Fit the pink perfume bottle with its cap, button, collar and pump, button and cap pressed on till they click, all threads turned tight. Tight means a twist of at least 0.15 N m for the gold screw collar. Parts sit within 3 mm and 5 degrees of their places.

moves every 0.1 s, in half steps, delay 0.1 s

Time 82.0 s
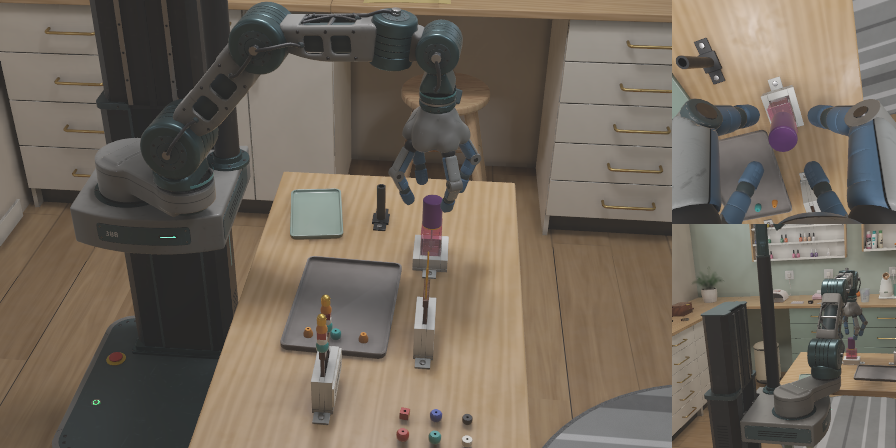C533 R540713602503600499535498406078t500451657i548500657m500548657r452500657e468649620

R487458503494500466500
R489470504492500465500e411460512
R485470501492500463500e411466512
R485472503494500464500
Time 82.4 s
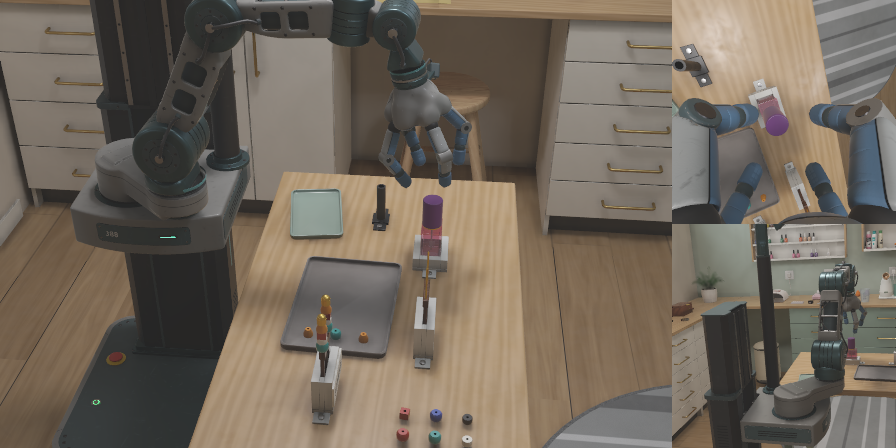C533 R539703603524597495533487407080t500451657i549500657m500549657r451500657e450640622

R485474503494500466500
R485474503492500465500
R487476505492500463500
R485476503494500464500
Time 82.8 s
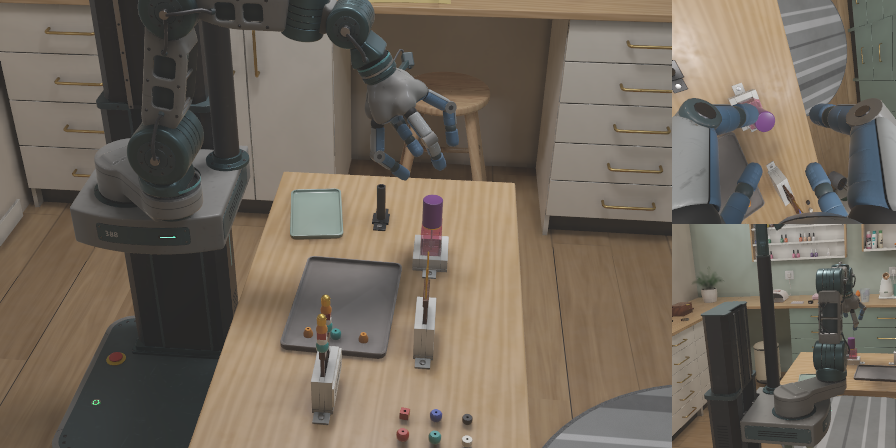C533 R536697603551585489527472408080t500451657i549500657m500549657r451500657e432636623

R487476503494498466500
R489476504494498466500
R489478502493500468500
R490482500493500476500
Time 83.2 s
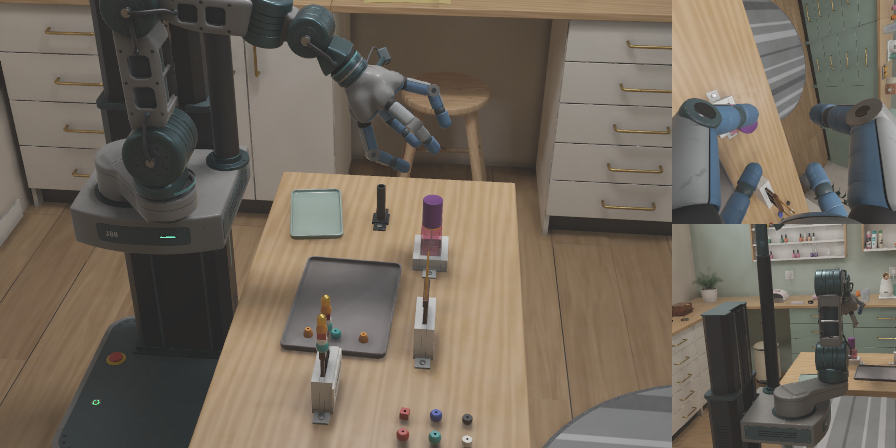C533 R534691604571568485518461410080t500451657i549500657m500549657r451500657e417635624

R493488503496500483500
hold
hold
hold
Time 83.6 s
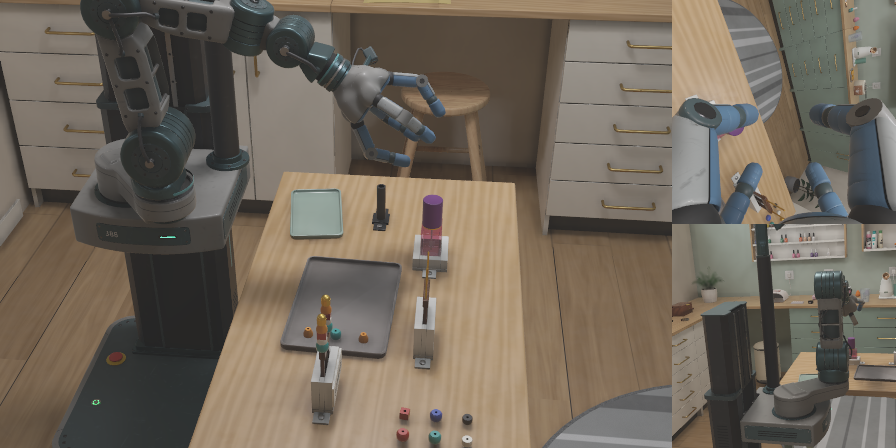C533 R533688604580558483513456411080t500451657i549500657m500549657r451500657e411636624

hold
hold
hold
hold
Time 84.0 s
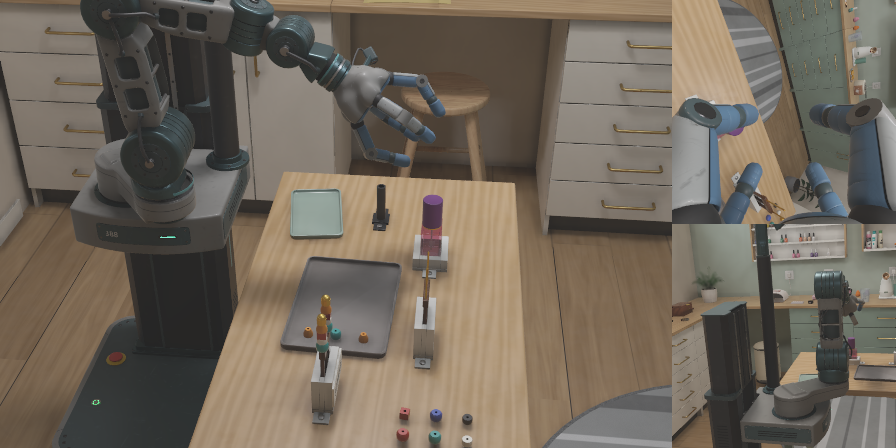C533 R533688604580558483512456411080t500451657i549500657m500549657r451500657e411636624

hold
hold
hold
hold
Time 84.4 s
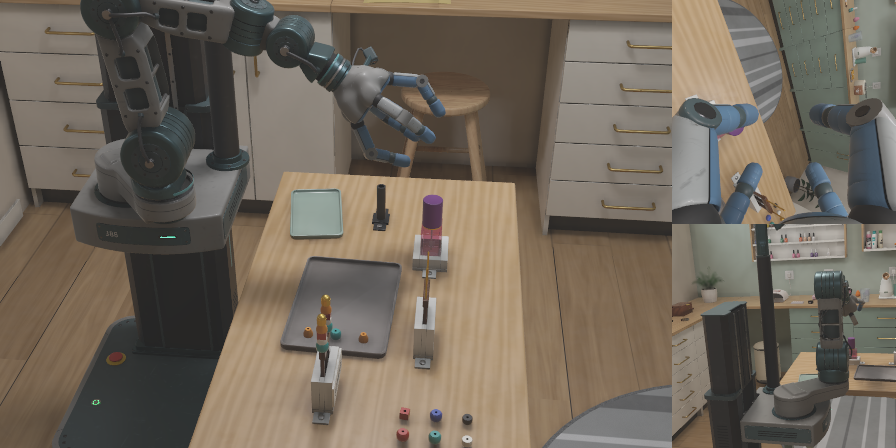C533 R533688604580558483513456411080t500451657i549500657m500549657r451500657e411636624

done
